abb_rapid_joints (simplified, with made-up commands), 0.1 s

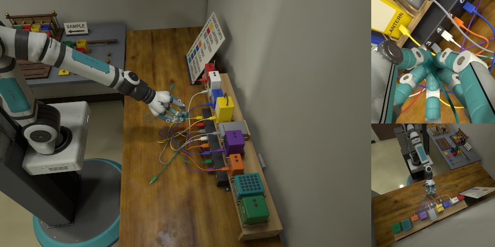R joints -8 -6 136 -85 15 -74, 582 11 147, 75 -15 -64, -60 27 -76, 13, tips 0 -23 146, 14 -5 148, 6 9 146, -6 8 146, -13 -5 148. Torso joints 470. Base. Camera 509 -632 906, 9 62 -78, 99 -13 1
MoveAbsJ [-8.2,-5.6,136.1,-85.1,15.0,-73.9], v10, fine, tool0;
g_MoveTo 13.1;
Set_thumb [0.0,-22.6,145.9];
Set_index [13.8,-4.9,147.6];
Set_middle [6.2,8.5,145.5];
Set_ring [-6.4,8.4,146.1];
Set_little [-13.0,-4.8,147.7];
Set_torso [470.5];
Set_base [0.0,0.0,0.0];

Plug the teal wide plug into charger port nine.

MoveAbsJ [-0.4,-5.8,136.4,-91.9,10.5,-73.1], v400, fine, tool0;
g_MoveTo 0.4;
Set_thumb [0.0,-15.6,142.8];
Set_index [-0.9,0.1,139.5];
Set_middle [-0.4,-0.2,139.6];
Set_ring [0.7,-1.4,139.2];
Set_little [2.0,0.3,138.7];
Set_base [0.0,-0.1,0.0];
